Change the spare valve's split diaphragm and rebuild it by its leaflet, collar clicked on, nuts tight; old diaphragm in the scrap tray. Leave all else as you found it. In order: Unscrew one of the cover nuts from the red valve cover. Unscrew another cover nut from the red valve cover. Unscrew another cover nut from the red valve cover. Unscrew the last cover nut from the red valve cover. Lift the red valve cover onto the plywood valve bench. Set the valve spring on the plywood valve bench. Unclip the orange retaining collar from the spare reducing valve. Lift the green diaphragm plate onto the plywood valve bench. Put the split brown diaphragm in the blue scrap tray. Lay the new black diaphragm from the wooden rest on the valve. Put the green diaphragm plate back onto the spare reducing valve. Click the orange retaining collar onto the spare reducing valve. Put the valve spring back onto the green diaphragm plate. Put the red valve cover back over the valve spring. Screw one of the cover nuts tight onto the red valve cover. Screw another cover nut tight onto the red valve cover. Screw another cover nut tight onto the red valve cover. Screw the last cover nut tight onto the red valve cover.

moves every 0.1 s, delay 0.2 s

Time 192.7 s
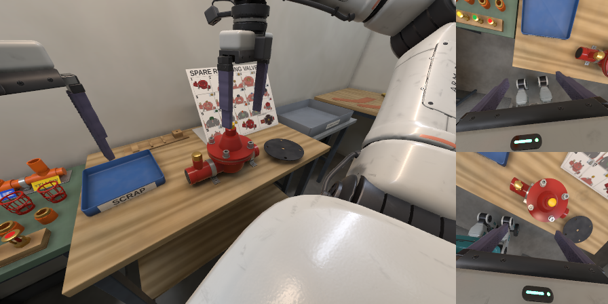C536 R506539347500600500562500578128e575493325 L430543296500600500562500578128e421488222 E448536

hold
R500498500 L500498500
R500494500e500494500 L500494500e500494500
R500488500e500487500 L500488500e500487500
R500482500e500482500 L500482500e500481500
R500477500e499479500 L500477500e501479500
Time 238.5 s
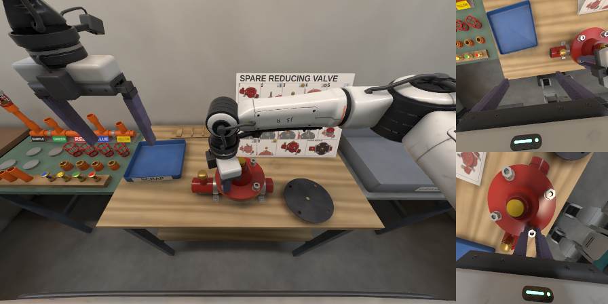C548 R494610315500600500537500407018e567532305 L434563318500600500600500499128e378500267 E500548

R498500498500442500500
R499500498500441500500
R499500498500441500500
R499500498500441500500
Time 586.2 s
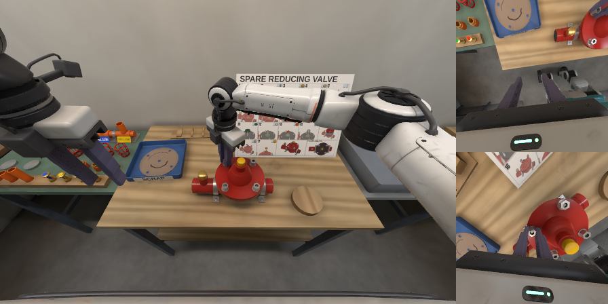C548 R494611340500600500564500423018e560538306 L429574298500600500600500499055e366527262 E500548

R500500499500559500500e501496500
R500500499500558500500
R500500499500558500500
R500500499500558500500
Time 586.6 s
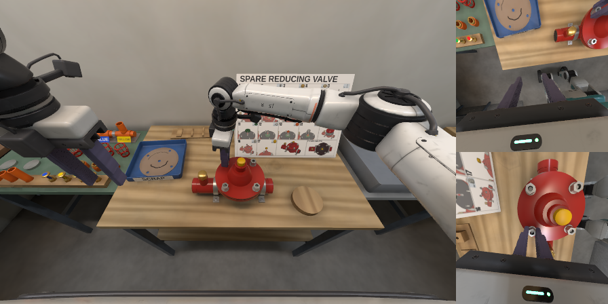C548 R494611340500600500471500404018e560537306 L429573298500600500600500499055e366527262 E500548

R499500499500559500500
R499500499500559500500
R499500499500558500500
R499500499500558500500
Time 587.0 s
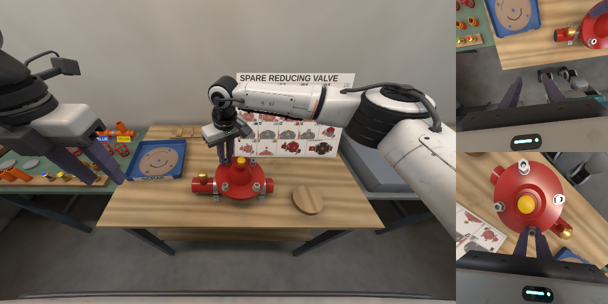C548 R494611340500600500413500451018e560537306 L429573298500600500600500499055e366526262 E500548

R499500499500558500500
R499500499500558500500
R499500499500558500500
R499500499500558500500
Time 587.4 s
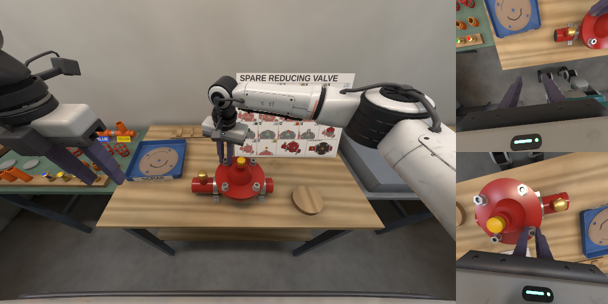C548 R494611340500600500406500535018e560537306 L429573298500600500600500499055e366526262 E500548

R499500499500559500500
R499500499500557500500
R499500499500539500500
R499500499500516500500
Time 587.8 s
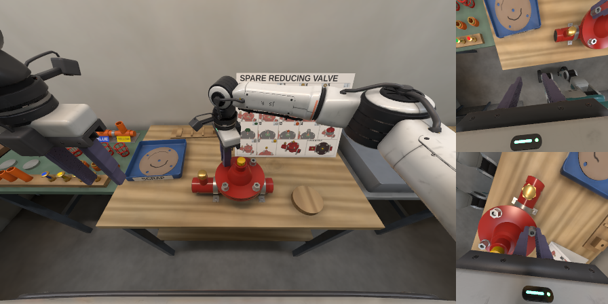C548 R494611340500600500478500597018e560537306 L429573298500600500600500499055e366526262 E500548

hold
hold
R499500499500499500510
R499500499500499500509
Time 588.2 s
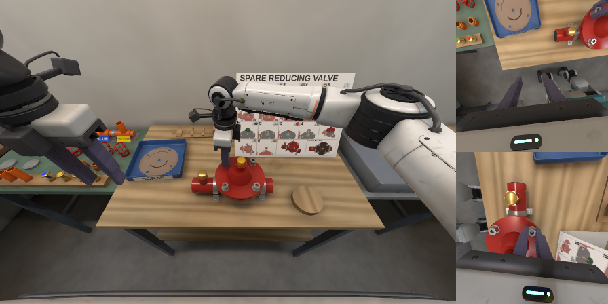C548 R494611340500600500513500599018e560537306 L429573298500600500600500499055e366526262 E500548

hold
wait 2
R500500501
R500500501500491500500
R500500500500469500500
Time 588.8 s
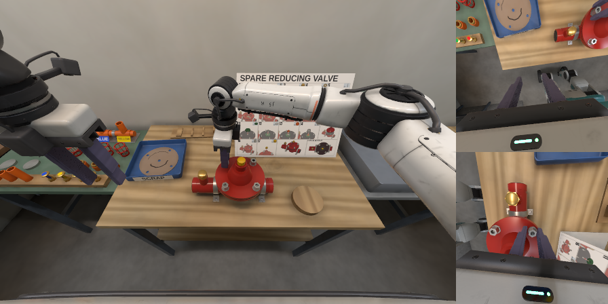C548 R494611340500600500512500599027e560537306 L429573298500600500600500499055e366526262 E500548

R500500500500450500500
R500500500500443500500
R500500500500442500500
R500500500500441500500
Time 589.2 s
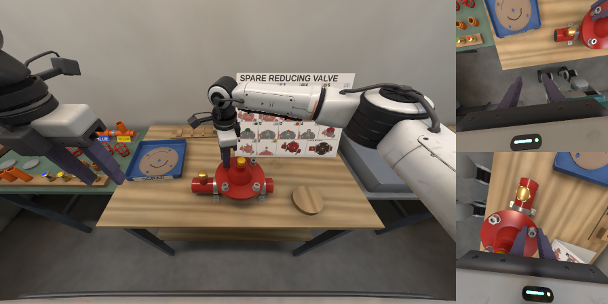C548 R494611340500600500471500596027e560537306 L429573298500600500600500499055e366526262 E500548

R500500500500441500500
R500500500500442500500
R500500500500442500500
R500500500500442501500
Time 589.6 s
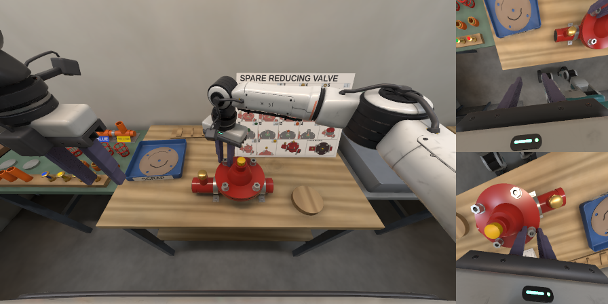C548 R494611340500600500408500539027e560537306 L429573298500600500600500499055e366526262 E500548

R500500500500442501500
R500500500500442500500
R500500500500442500500
R500500500500442500500
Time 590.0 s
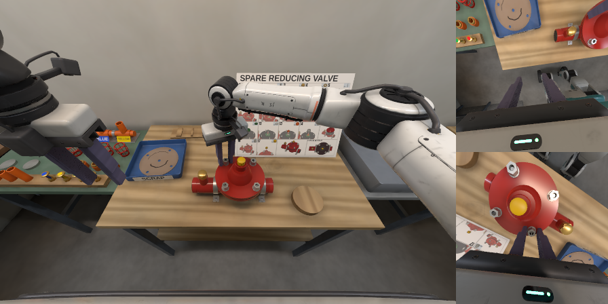C548 R494611340500600500411500455027e560537306 L429573298500600500600500499055e366526262 E500548

R500501500500442500500
R500501500500441500500
R500500500500441500500
R500500500500442500500
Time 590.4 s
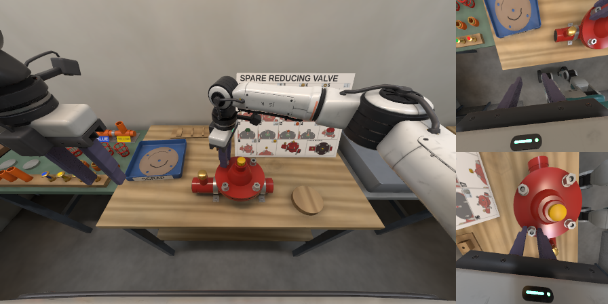C548 R494611340500600500477500403027e560537306 L429573298500600500600500499055e366526262 E500548

R500500500500442500500
R500500500500442500500
R500500500500442500500
R500500500500442500500
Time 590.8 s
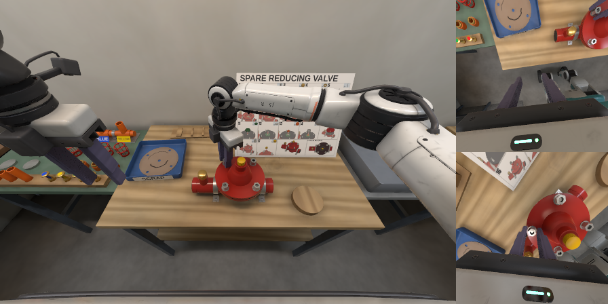C548 R494611340500600500560500420027e560538306 L429573298500600500600500499055e366526262 E500548

R500500500500442500500
R500500500500442500500
R501500500500451500500
R501500500500473500500
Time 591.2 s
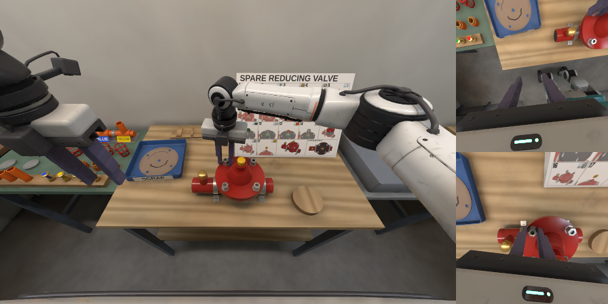C548 R494611340500600500600500494027e560538306 L429573298500600500600500499055e366526262 E500548

R500500500
R499500500500499500500
hold
R500500500
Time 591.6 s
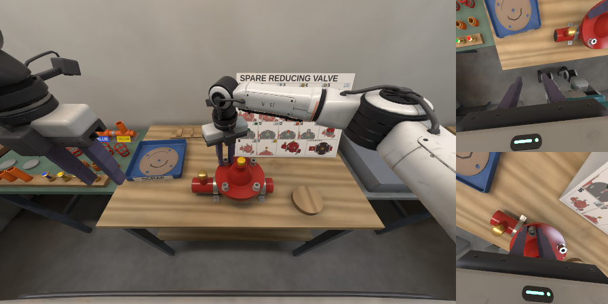C548 R494611340500600500592500539027e560538306 L429573298500600500600500499055e366526262 E500548

R500500500500500500473
hold
hold
hold
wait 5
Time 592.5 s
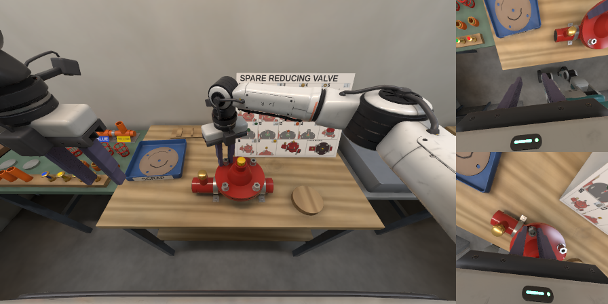C548 R494611340500600500592500539026e560538306 L429573298500600500600500499055e366526262 E500548

hold
R499500499500509500500
R499500499500531500500
R499500499500550500500
R499500499500558500500
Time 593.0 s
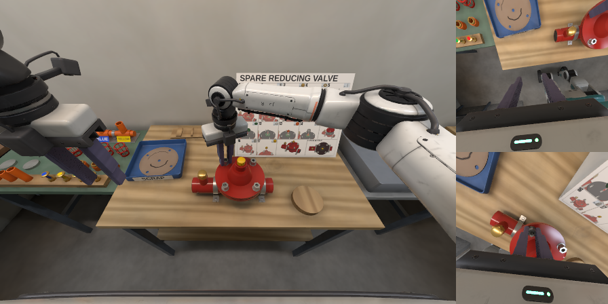C548 R494611340500600500594500535018e560538306 L429573298500600500600500499055e366526262 E500548

R499500499500559500500
R499500499500559500500e500495500
R499500499500559500500
R499500499500559500500
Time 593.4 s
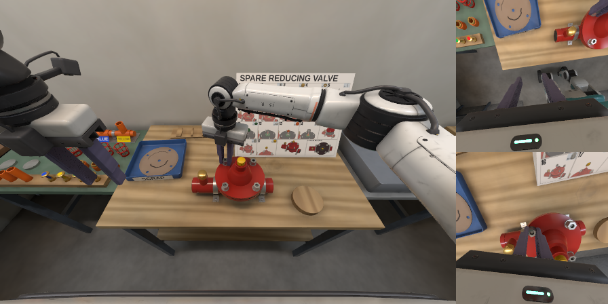C548 R494611340500600500590500457018e560538306 L429573298500600500600500499055e366526262 E500548

R499500499500558500500
R499500499500558500500
R499500499500558500500
R499500499500558500500
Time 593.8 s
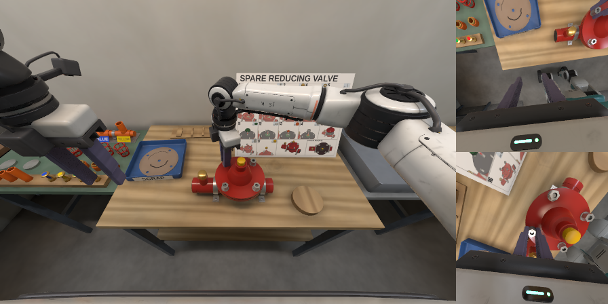C548 R494611340500600500525500403018e560537306 L429573298500600500600500499055e366526262 E500548

R499500499500559500500
R499500499500559500500
R499500499500558500500
R499500499500558500500
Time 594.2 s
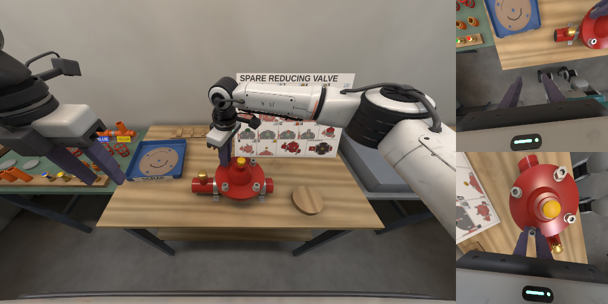C548 R494611340500600500451500413018e560537306 L429573298500600500600500499055e366526262 E500548

R499500499500559500500
R499500499500559500500
R499500499500558500500
R499500499500558500500
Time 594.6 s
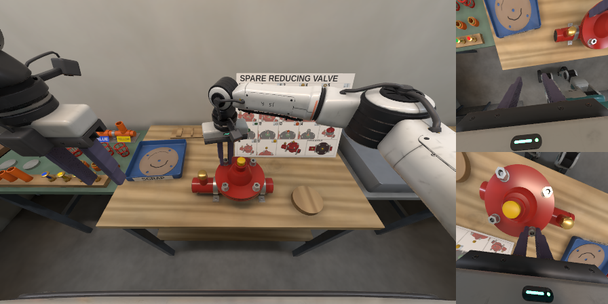C548 R494611340500600500400500493018e560537306 L429573298500600500600500499055e366526262 E500548

R499500499500558500500
R499500499500558500500
R499500499500559500500
R499500499500559500500
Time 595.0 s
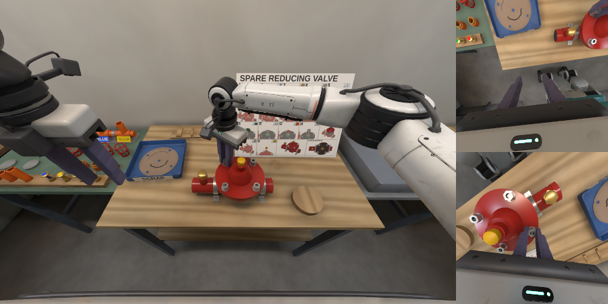C548 R494611340500600500430500571018e560537306 L429573298500600500600500499055e366526262 E500548

R499500499500549500500
R499500499500527500500
hold
hold
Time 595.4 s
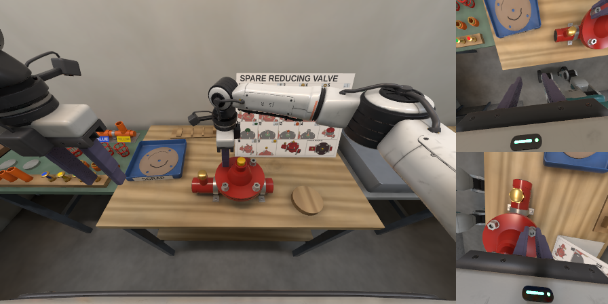C548 R494611340500600500505500600018e560537306 L429573298500600500600500499055e366526262 E500548

R499500499500500500510
R499500499500500500509
hold
hold
hold
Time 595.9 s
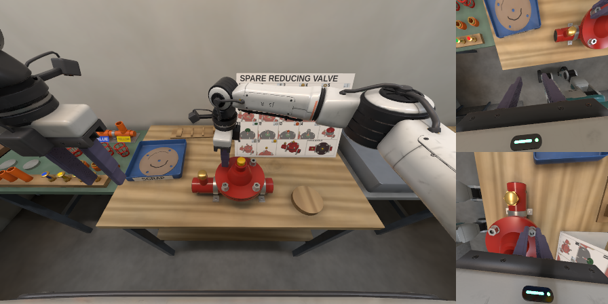C548 R494611340500600500513500599018e560537306 L429573298500600500600500499055e366526262 E500548

hold
R501500501500498500500
R500500501500480500500
R500500500500458500500
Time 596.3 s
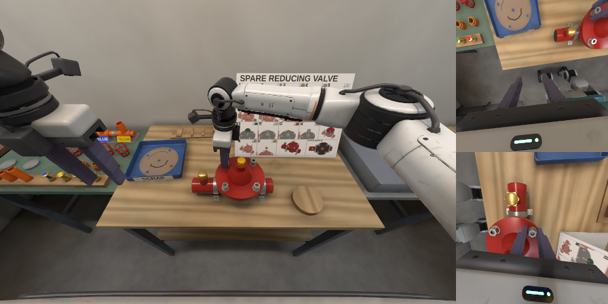C548 R494611340500600500512500599027e560537306 L429573298500600500600500499055e366526262 E500548

R500500500500445500500
R500500500500442500500
R500500500500442500500
R500500500500442500500
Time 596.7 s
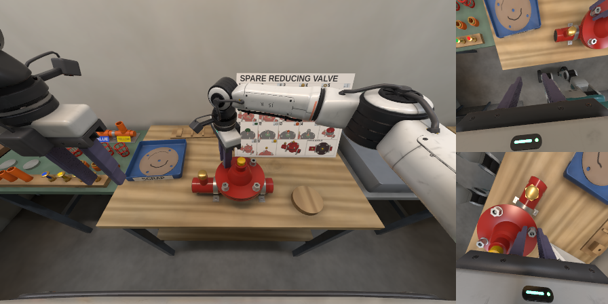C548 R494611340500600500451500587027e560537306 L429573298500600500600500499055e366526262 E500548

R500500500500442500500
R500500500500442500500
R500500500500441500500
R500500500500441501500
